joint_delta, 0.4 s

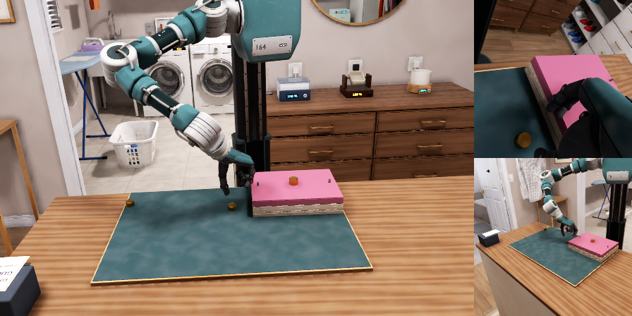R joints 56 62 -86 97 111 -62 -94, 391 -200 964, 1 1 -100, -41 91 0, 49, tips 15 15 124, 24 79 125, 6 79 125, -10 40 66, -21 39 60. Torso joints 884. Base. Camera 1405 -462 1495, -89 24 -39, 27 96 -4

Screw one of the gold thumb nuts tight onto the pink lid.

R498470471445505481419499t500500500i500500500r500500500l500500500 T499 B500500500
